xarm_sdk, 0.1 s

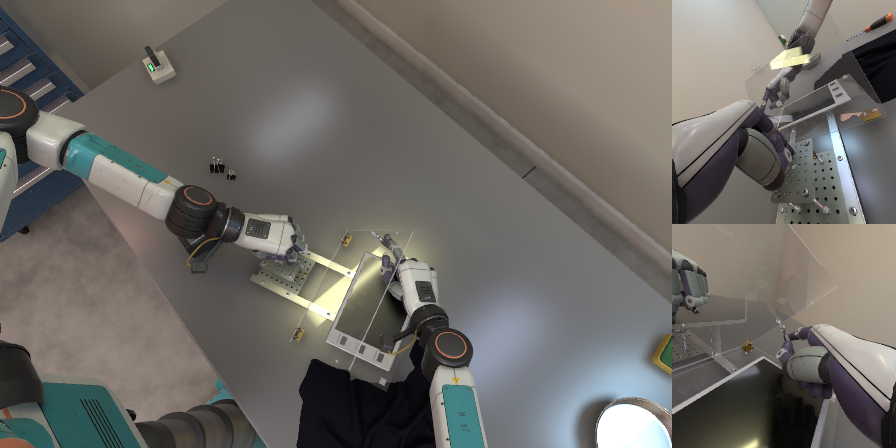R 531 -35 43, -9 57 -82, 71 62 35, 0, tips 33 78 94, 26 118 112, 5 29 74, -8 26 69, -19 29 65. L 408 99 70, 16 -30 -94, -66 67 -33, 0, tips 22 -44 80, 20 -39 114, 6 -36 87, -9 -31 78, -20 -32 71. Camera 362 -181 886, 18 32 -93, 76 -64 -8
right.set_servo_cartesian([531.5, -35.3, 42.8, 157.0, -27.3, 142.1])
right.set_gripper_position(0)
right.move_thumb(32.7, 78.2, 94.1)
right.move_index(26.4, 118.0, 111.9)
right.move_middle(5.4, 28.9, 74.1)
right.move_ring(-8.4, 25.7, 68.5)
right.move_little(-19.4, 28.5, 64.6)
left.set_servo_cartesian([408.5, 99.1, 70.0, -160.6, -5.1, -137.4])
left.set_gripper_position(0)
left.move_thumb(21.5, -44.4, 80.1)
left.move_index(19.8, -39.2, 113.8)
left.move_middle(6.0, -36.3, 86.9)
left.move_ring(-8.9, -31.3, 78.3)
left.move_little(-19.6, -32.3, 70.9)

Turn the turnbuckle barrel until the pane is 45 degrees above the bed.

right.set_servo_cartesian([519.6, -41.6, 43.4, 157.0, -27.3, 142.7])
right.move_thumb(33.3, 77.9, 94.4)
right.move_index(28.8, 110.2, 115.7)
right.move_middle(5.3, 29.2, 73.8)
right.move_ring(-8.7, 25.7, 68.7)
right.move_little(-18.5, 28.7, 64.4)
left.set_servo_cartesian([409.6, 101.8, 60.8, -161.1, -4.8, -137.0])
left.move_thumb(21.3, -44.8, 79.9)
left.move_index(17.8, -46.1, 117.2)
left.move_middle(6.6, -36.6, 87.1)
left.move_ring(-9.0, -31.1, 77.9)
left.move_little(-19.4, -32.3, 71.7)
